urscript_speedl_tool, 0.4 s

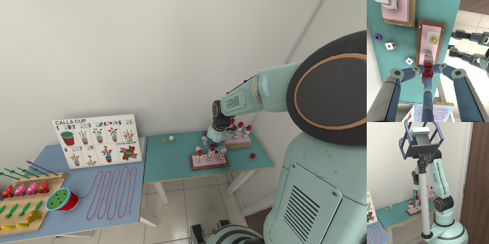R 157 553 360, 0 100 0, -27 0 -96, 20, tips 0 -17 147, 16 9 146, -16 9 147. Base. Camera 1523, 0 72 69, 100 0 0

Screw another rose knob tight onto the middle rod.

speedl(in_tool([0.001, 0.001, 0.011, 0.00, -0.01, 0.09]), a=5)
rq_move(247)
set_thumb([0.000, 0.000, 0.000])
set_index([0.000, 0.000, 0.000])
set_middle([0.000, 0.000, 0.000])
set_base([0.000, 0.000, 0.000])
